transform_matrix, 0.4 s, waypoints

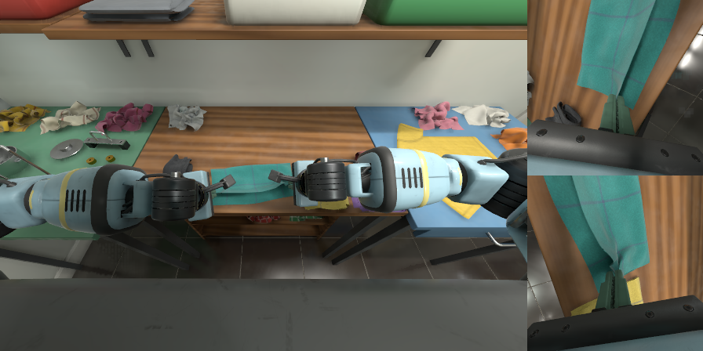R 490 -88 815, 51 15 -84, 85 5 53, 2. L 456 154 817, 53 -2 -85, -84 -15 -52, 1. Base. Head 0 54. Camera 197 0 1271, 58 0 -81, 0 -100 0
right matrix: -0.117 0.849 0.515 0.490 0.988 0.048 0.147 -0.088 0.100 0.526 -0.845 0.815; gripper: 0.002
left matrix: 0.121 -0.840 0.529 0.456 -0.988 -0.155 -0.020 0.154 0.098 -0.520 -0.848 0.817; gripper: 0.001
base: 0.000 0.000 0.000
head: 0.002 0.949

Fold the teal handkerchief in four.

right matrix: -0.119 0.840 0.529 0.486 0.987 0.043 0.154 -0.089 0.107 0.540 -0.835 0.811; gripper: 0.005
left matrix: 0.128 -0.829 0.544 0.451 -0.987 -0.162 -0.015 0.154 0.100 -0.535 -0.839 0.812; gripper: 0.000
head: 0.001 0.948
